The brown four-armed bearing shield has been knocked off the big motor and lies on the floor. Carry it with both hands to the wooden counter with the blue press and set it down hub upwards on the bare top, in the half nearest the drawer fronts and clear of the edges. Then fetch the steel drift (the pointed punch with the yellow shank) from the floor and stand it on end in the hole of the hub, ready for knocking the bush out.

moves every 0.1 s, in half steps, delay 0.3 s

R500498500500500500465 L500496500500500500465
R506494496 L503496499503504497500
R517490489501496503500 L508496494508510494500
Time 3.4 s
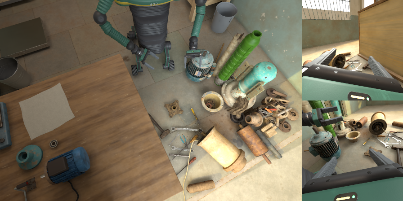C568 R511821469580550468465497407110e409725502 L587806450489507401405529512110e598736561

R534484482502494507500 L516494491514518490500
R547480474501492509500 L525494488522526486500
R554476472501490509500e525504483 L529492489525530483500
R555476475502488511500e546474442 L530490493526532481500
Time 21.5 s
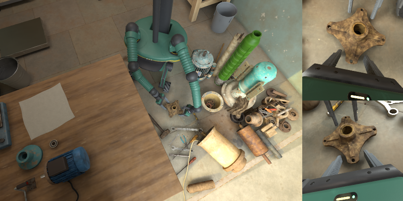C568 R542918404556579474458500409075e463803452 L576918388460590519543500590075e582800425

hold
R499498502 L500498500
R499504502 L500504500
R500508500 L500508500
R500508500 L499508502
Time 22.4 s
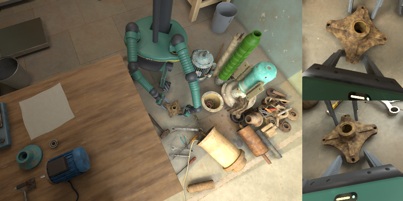C568 R542919404556579474458500409075e462807453 L576919388460590519543500590075e582804427

hold
hold
L500494500
R500496500500500500460 L500494500500500500460
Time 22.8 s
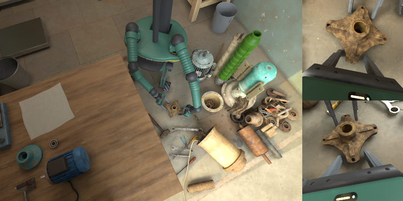C568 R542919404556579474458500409075e462806453 L576919388460590519543500590075e582803426

R500494500500500500460 L500494500500500500460
R500496500500500500460 L499496502500500500460
R502496501500500500460 L499496502498500499460
R502496501500500500490 L499496502498500499490
R502496501500500500490 L499496502500500500490
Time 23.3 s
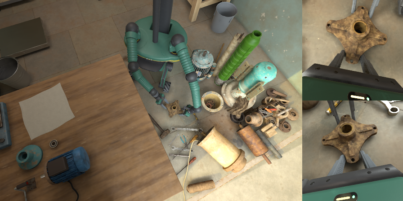C568 R542919404556579474458500409052e462806453 L576919388460590519543500590054e582803426

R502496501500500500490 L499496502499500502490
hold
hold
hold
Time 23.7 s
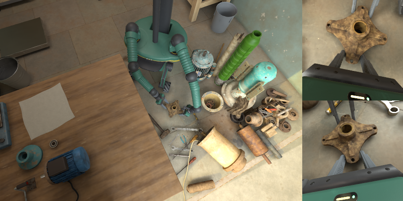C568 R542918404555579474458500409052e463806453 L576919388460590519543500590054e582802426

hold
R505496498 L495496502
R508494496 L492494504
R510482497 L492482506
R510464497 L492464506
R510436497 L490436503
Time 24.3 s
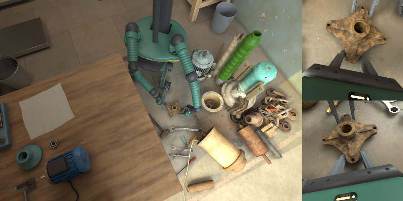C568 R542918404555579474458500409052e463805453 L576919388461590518543500591054e582802426

R508412496 L490412505
R508394501498500495500 L489394509
R508382503 L488382511
R505376504 L487376513
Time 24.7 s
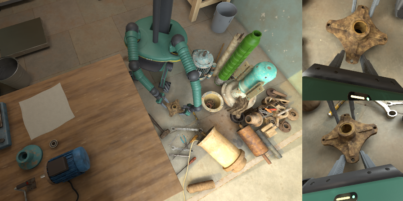C568 R542912404554580475458500409052e465797450 L576912388462591517542500591054e583792423

R506376506 L487376514
R506376508 L486376516
R506376508 L486376516
R504376508 L486376516
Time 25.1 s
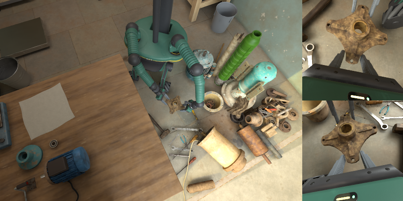C568 R541890406554580474458500409052e467773447 L576891390462591517542501591054e584768422

R504376508 L486378516
R503376510 L485378518
R505378510 L485378518
R505378510 L485376518
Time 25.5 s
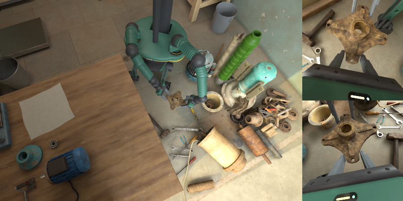C568 R540867409554580475458500409052e465751451 L575867392462591517542501591054e582747427

R504376508e453442539 L485376518503500503500
R504376508e452448541 L485376518
R504376508e458452543 L486378516
R503378510 L485378518
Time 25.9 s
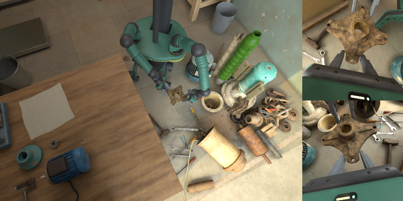C568 R539844412554580475458500409052e457735458 L574844395462591517542501591054e578730435

R503376510496498494500 L485378518
R503376510 L485378518
R506376508e457482532 L486378516
R505378510e460488529 L487378519
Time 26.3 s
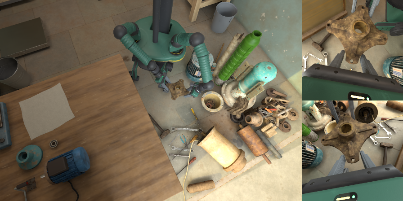C568 R537821414554580475458501409052e447724467 L573821398462591517542500591054e573717446

R503376510e462496523 L485378518
R503376510e471494522 L485378518
R503378510e477496517 L485380518501500504500
R505384510e483500511 L487386519
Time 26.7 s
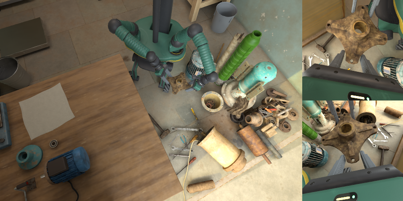C568 R536798417554580476458501409052e439719476 L572798401462591517541500591054e569709456

R504392508 L486394516
R504412506 L487414514
R505434504e498500499 L487436513
R508460503e498504493 L489462509
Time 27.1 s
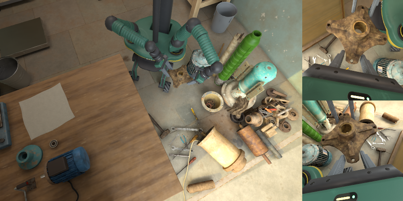C568 R535776420554580475458500409052e434717480 L571776404461591517541500591054e566705463

L489480507
hold
hold
hold
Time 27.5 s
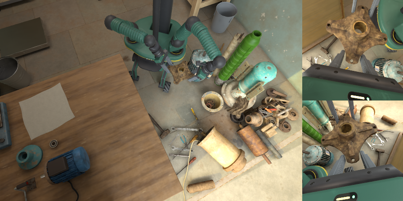C568 R535766420554580475458500409051e433717481 L570766405461591517541500591054e565704465

R507484498 L489486507
R507478498e501494496 L489480507e504494495
R509468499e501484496 L490470505e504484495
R509460499e501472496 L490462505e502474494
R509452499e501464496 L489454507e502466494
R507442498e501460498 L489446507e501460496
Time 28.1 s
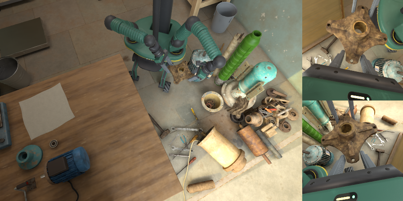C568 R535766420555580476459500409051e433716481 L570766405461591517540500591054e565703465

R507434498e503458499 L489436507e501458496
R509434499e503458499 L489436507e502460494
R508440501e501460498 L489442507e501460496
R506446500e501460496 L489446507e501460496
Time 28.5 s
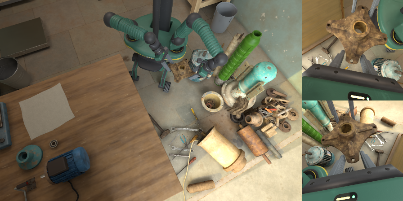C568 R535758420554580476459500409051e433709481 L570758405461591517541500591054e566696465

R507446498e501460496 L489448507e501460496
R507448498e501460496 L489448507e502460494
R507446498e501460496 L489448507e502460494
R506446500e501460496 L487448506e502460494
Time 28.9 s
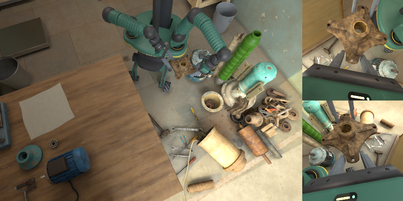C568 R535748420555580475459500409051e433700481 L570748405461591517541500591054e566687465

R506444500e501460496 L489446507e502460494
R508446501e501458496 L489446507e502460494
R509444499e503458497 L489444507e501458496
R506444500e501458496 L489446507e501458496
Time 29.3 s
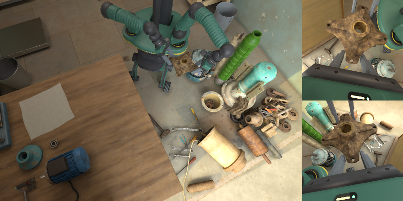C568 R535739420555580476459500409051e433691481 L570739404461591517540500591054e566678465

R506444500e501458496 L487446506e502458494
R506444500e501458496 L489444507e502458494
R508444501e501458496 L489446507e501458496
R506444500e501458496 L489446509e503458497
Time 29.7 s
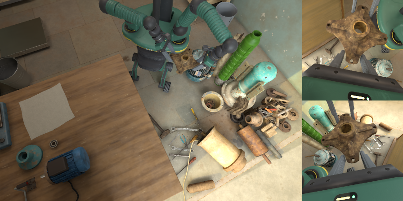C568 R535730420555580475459500409051e433682481 L570730404461591517541500591054e565669465

R506442500e503458497 L489444507e504460495
R507444498e503460497 L489444507e502460494
R508446501e501460496 L489448507e502460494
R506448500e501460496 L489450509e501460496
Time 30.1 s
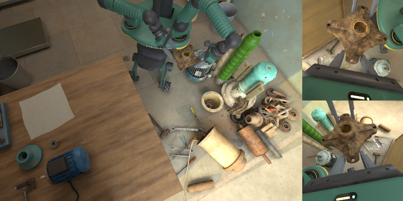C568 R535721420555580475459500409051e433673481 L570721404461591517541500591054e566660465

R506444500e503460497 L489446509e502460494
R506446500e501460496 L489446507e502460494
R508446501e501458496 L489448507e502460494
R506450500e501460496 L489452507e502460494
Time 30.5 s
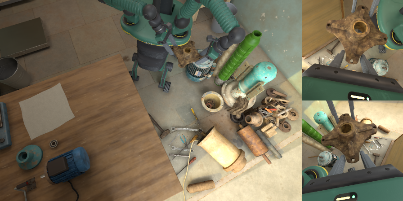C568 R535712420555580475459500409051e433664481 L570712404461591517541500591054e566651465

R506456500e499462496 L489458509e502460494
R506466500e499472496 L489468509e501472496
R506476500e501488496 L489478509e502488494
Le502500494
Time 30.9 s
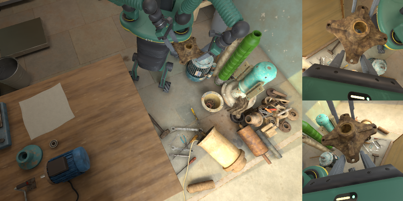C568 R535704420555580475459500409051e433655481 L570704404461591517541500591054e566642465

hold
hold
hold
B504497500
